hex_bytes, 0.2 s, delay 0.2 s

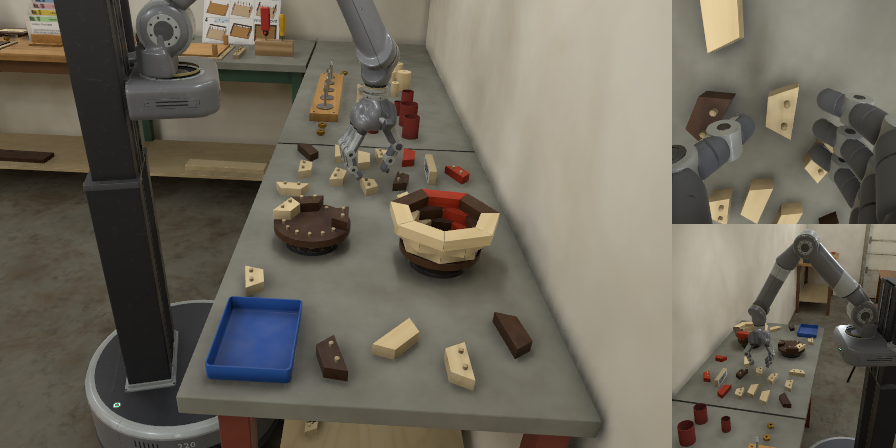R 102 537 1249, 0 100 0, -97 0 -24, 55, tips 0 -40 176, 30 38 178, 0 38 178, -30 39 179. Base. Camera 610, 1 49 87, 100 -3 0

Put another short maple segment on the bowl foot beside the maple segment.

7F980B8007FD80080EA34800800800800800800800800800800800800800800800
